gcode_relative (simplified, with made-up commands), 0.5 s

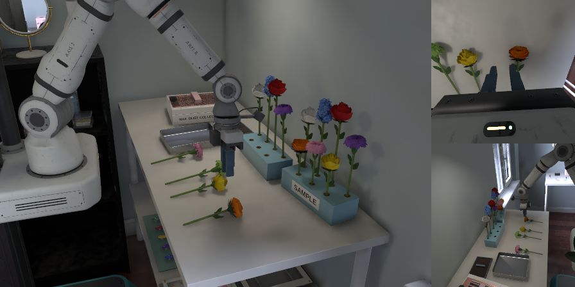R 508 -200 112, -2 -12 -99, 4 -99 12, 23. Camera 207 -1132 660, 25 87 -43, 96 -28 -1

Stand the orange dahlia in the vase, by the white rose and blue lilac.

G91 G1 X-54.1 Y-40.9 Z-14.9 A4.5 B17.8 C-0.1 S23.4
